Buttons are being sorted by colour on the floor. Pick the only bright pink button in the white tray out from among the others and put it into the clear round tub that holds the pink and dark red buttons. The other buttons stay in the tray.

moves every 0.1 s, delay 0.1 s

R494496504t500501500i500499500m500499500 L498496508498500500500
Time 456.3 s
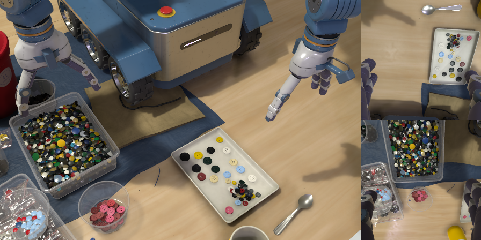C549 R439620370500600500583500557126t500425646i512574647m488574647e382516408 L562628374500600500418500443126t500575645i512426647m488426647e549534447

R496496504499497500500t500512500i500488500m500488500
R498495504498493500500 L499494507
R500495503497488500500t500511499i500489499m500489499 L500496506
R501495502496483500500t500507499i500490499m500490499 L502494506
R503495501494479500500t500506500i500489500m500489500 L502493507
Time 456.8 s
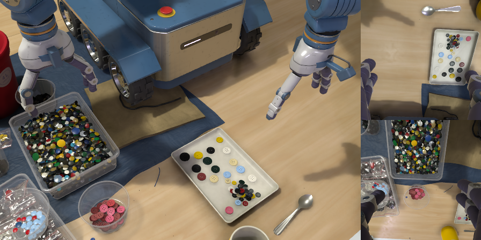C549 R441620369500600497575502566105t500438646i512560647m488560647e385512405 L563628374500600499418499443126t500575645i512426647m488426647e549529446

R506496500493476500500t500506500i500488500m500488500 L503492508
R508496500493474500500t500506500i500488500m500488500 L504492508
R510497499494471500500t500507500i500488500m500488500 L505491507
R512497498493469500500t500508500i500488500m500488500 L505491507
R514498497493467501500t500509500i500488500m500488500 L506490507
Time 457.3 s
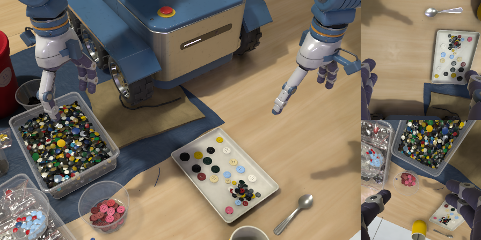C549 R446620367503599487542511590081t500446646i512545647m488545647e390506401 L565625376500600499418499443126t500575645i512426647m488426647e550524446

R516499496493466501500t500509500i500488500m500488500 L506490507
R518500495493465501500t500509500i500488500m500488500 L507490507
R521500494493464501500t500509500i500488500m500488500 L507490507
R521500493494464501500t500511500i500488500m500488500 L507489506
R522500492494463501500t500512500i500489500m500489500 L507490507
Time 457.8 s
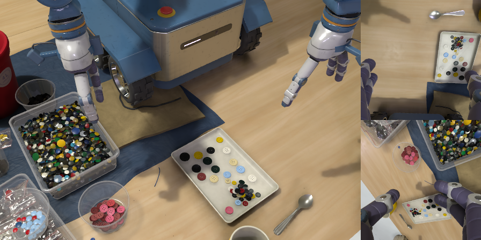C549 R458621364513597478475524594048t500461646i512526647m488526647e406496393 L570621377500600499418499443126t500575645i512426647m488426647e552518446

R524501492494463501500t500512500i500495500m500495500 L507490506
R525501492494464501500t500512500i500496500m500496500 L506491506
R525501491494464501500t500512500 L505491506
R524501491494466501500t500508498i500492498m500492498 L504492506
R522501492495470501500t500505500i500499500m500499500 L503494505
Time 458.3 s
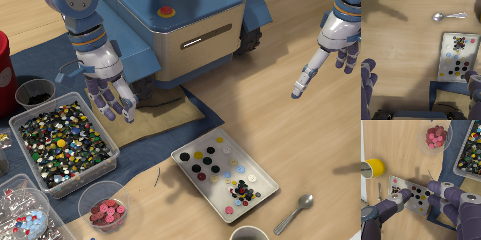C549 R472622359524595481422530555022t500479646i512517647m488517647e426492387 L574617379500600499418499443126t500575645i512426647m488426647e554513447

R520501492496471501500t500509497i500493498m500493498 L503494504
R522501492495469501500t500501501i500503501m500503501 L503494504
R525500490494466501500 L503495504
R528500489494464501500 L501496504
R527501490495464501500 L500497504
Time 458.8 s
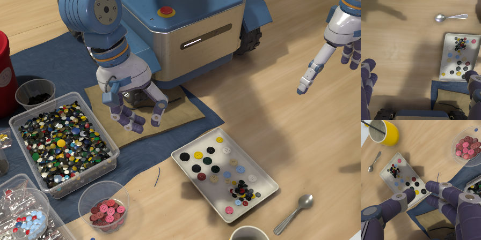C549 R485623354530595489405530500016t500483645i512516647m488516647e444492385 L576615380500600499418499443126t500575645i512426647m488426647e555511447

R527500490495463502500 L499497503
R528500490494463502500
R527500491494464503500
R526500491494464503500
R526499491494464503500
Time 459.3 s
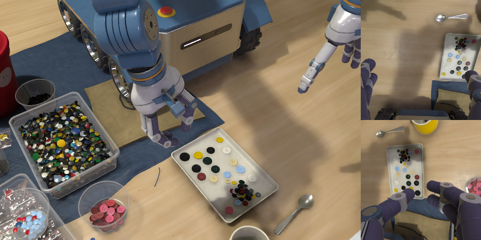C549 R500624349528596500425522438017t500482646i512517647m488517647e461497386 L577614380500600499418499443126t500575645i512426647m488426647e555511447

R526499491494463503500
R525499492494465504500
R524499493494465504500
R523498494494466504500
R521498495494468505500
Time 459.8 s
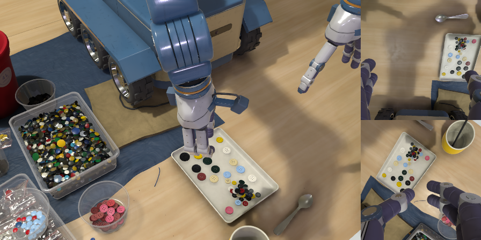C549 R513624344519598506478510403017t500482646i512517647m488517647e475504389 L577614380500600499418499443126t500575645i512426647m488426647e555511447

R520498495494470505500
R519498496494471504500
R517498497495473504500
R515497498495475504500
R513498499496478504500
